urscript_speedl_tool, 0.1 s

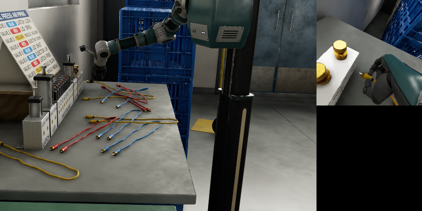R -336 452 1901, -28 95 -12, -4 11 99, 2, tips 18 34 107, 19 57 109, 7 46 62, -10 43 55, -22 42 50. Base. Camera 492, 1 28 96, 100 -5 0

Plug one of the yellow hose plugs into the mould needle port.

speedl(in_tool([0.000, 0.000, 0.000, 0.00, 0.00, 0.00]), a=5)
rq_move(255)
set_thumb([0.000, 0.000, 0.000])
set_index([0.000, 0.000, 0.000])
set_middle([0.000, 0.000, 0.000])
set_ring([0.000, 0.000, 0.000])
set_little([0.000, 0.000, 0.000])
set_base([0.000, 0.000, 0.00])
